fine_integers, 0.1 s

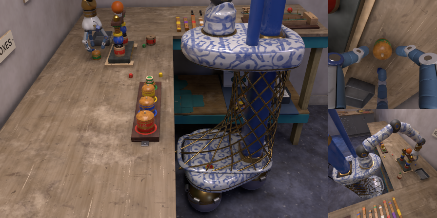R 640 -26 902, -1 0 -100, 100 0 -1, 55, tips 0 -36 147, 31 18 147, -30 18 147. Base. Camera 252 1452 1517, 4 -83 -55, -100 -3 -2
64010,-2599,90171,-22175,-22168,33,5522,0,-3592,14668,3094,1802,14652,-3041,1753,14653,0,0,0

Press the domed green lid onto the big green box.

64123,-2601,87942,-22172,-22167,36,5549,0,-3637,14688,3101,1756,14668,-3075,1762,14660,1,-4,0
